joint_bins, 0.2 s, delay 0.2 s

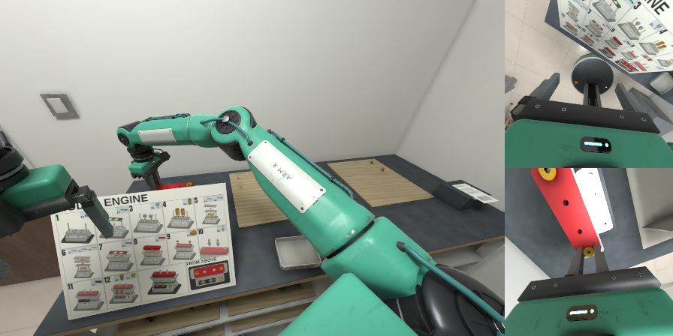R joints 107 -3 -125 44 128 -79 166, 758 1 143, 0 0 -100, -78 62 0, 21. L joints 117 39 -83 120 -59 99 -95, 411 124 317, 0 0 -100, 0 -100 0, 110. Torso joints 546. Base. Head -32 33. Camera 132 -46 557, 71 -45 -55, -53 -85 0

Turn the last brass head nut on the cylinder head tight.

127 128 130 127 125 127 114 69 128 128 128 128 128 128 128 255 128 128 128 128 128 128
